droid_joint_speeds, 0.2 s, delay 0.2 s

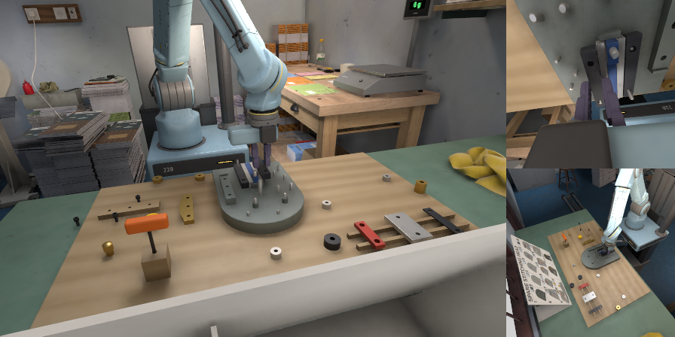R joints -11 29 20 119 -28 39 34, 446 196 74, 1 0 -100, 0 -100 0, 15. Torso joints 506. Camera 1021 46 349, -88 19 -44, 23 97 -4

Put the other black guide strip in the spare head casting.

[-0.01, 0.02, -0.01, -0.01, -0.01, -0.01, 0.01, 0.99, 0.000]
